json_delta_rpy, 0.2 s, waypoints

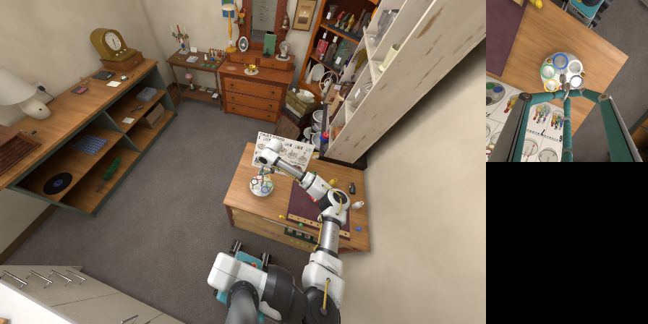R 594 95 1016, 1 9 -100, -3 99 9, 6, tips 0 -10 199, 8 3 199, -9 6 201. Base. Camera 46 22 1972, 51 20 -84, 37 -93 0

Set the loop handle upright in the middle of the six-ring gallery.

{"arm": {"position": {"x": 0.2, "y": 0.2, "z": -6.1}, "rotation": {"roll": -0.6, "pitch": -0.2, "yaw": 0.1}, "grip": 0.02, "thumb": {"thumb_x": 0.0, "thumb_y": 2.8, "thumb_z": -0.9}, "index": {"index_x": -1.2, "index_y": -1.7, "index_z": -0.6}, "middle": {"middle_x": 0.0, "middle_y": -0.7, "middle_z": -0.1}}, "base": {"forward": 0.3, "left": -0.4, "turn_left": 0.0}}
